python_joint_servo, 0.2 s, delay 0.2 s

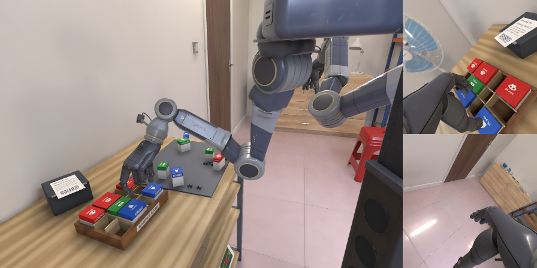R joints -54 64 46 97 -49 -97 -16, 533 -64 1058, 0 0 -100, 100 0 0, 96, tips 15 -12 123, 21 106 124, 4 106 125, -13 107 122, -28 104 102. L joints 34 22 43 104 -47 -95 48, 120 595 877, 1 3 -100, 77 -64 -1, 60, tips 15 -8 125, 24 -84 126, 7 -83 125, -10 -40 66, -21 -39 59. Torso joints 581. Base. Camera -450 377 1259, 93 4 -37, 2 -100 -5
right.servo_j([-0.949, 1.119, 0.808, 1.695, -0.853, -1.690, -0.271])
right.gripper.move(0.096)
right.move_thumb(0.015, -0.012, 0.123)
right.move_index(0.021, 0.106, 0.124)
right.move_middle(0.004, 0.106, 0.125)
right.move_ring(-0.013, 0.107, 0.122)
right.move_little(-0.028, 0.104, 0.102)
left.servo_j([0.595, 0.384, 0.744, 1.824, -0.819, -1.663, 0.838])
left.gripper.move(0.060)
left.move_thumb(0.015, -0.008, 0.125)
left.move_index(0.024, -0.084, 0.126)
left.move_middle(0.007, -0.083, 0.125)
left.move_ring(-0.010, -0.040, 0.066)
left.move_little(-0.021, -0.039, 0.059)
torso.move(0.581)
base.move(0.000, 0.000, 0.000)

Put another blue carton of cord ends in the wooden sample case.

left.servo_j([0.431, 0.308, 0.623, 1.877, -0.618, -1.589, 0.627])
left.gripper.move(0.056)
left.move_thumb(0.015, -0.010, 0.125)
left.move_index(0.024, -0.083, 0.126)
left.move_middle(0.007, -0.081, 0.125)
left.move_little(-0.021, -0.038, 0.060)
